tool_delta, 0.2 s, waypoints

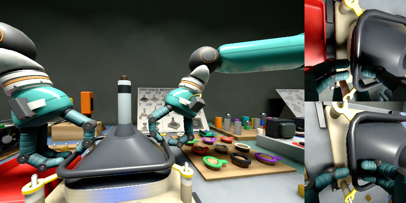R 28 117 261, -45 89 -3, -89 -45 -12, 19, tips 0 -19 129, 12 18 130, -12 18 130. L -158 121 202, 42 90 8, 90 -43 12, 19, tips 0 19 129, 12 -17 130, -12 -18 130. Base. Head -7 2. Camera 197, 0 4 100, 100 0 0

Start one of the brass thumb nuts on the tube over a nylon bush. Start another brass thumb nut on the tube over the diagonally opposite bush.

R500500484502500500501t500500500i500500500m500500500 L500500485502499501500t500500500i500500500m500500500 B500500500 E500500
